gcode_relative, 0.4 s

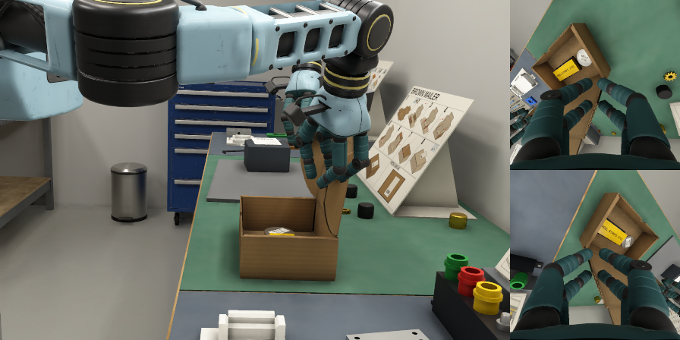R 529 -146 183, -3 36 -93, -53 78 32, 8, tips 18 -11 131, 19 13 131, -19 12 131, -19 -13 131. L 530 142 182, -4 -36 -93, 55 77 -32, 6, tips 19 11 131, 19 -11 131, -19 -11 131, -19 13 131. Base. Camera 383 -914 357, 5 97 -22, 100 -4 4

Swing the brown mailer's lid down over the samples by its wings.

T1 G91 G1 X-9.2 Y9.8 Z0.9 A-1.2 B0.9 C-5.2 S0.0
T1 M100 (thumb) 0.0 4.2 0.0
T1 M100 (index) 0.0 -4.6 0.0
T1 M100 (middle) 0.0 -4.3 0.0
T1 M100 (ring) 0.0 1.8 0.1
T2 G91 G1 X-9.3 Y-8.4 Z1.1 A1.2 B1.0 C5.5 S0.0
T2 M100 (thumb) 0.0 -4.1 0.0
T2 M100 (index) 0.0 4.3 0.0
T2 M100 (middle) 0.0 4.3 0.0
T2 M100 (ring) 0.0 -3.4 0.0
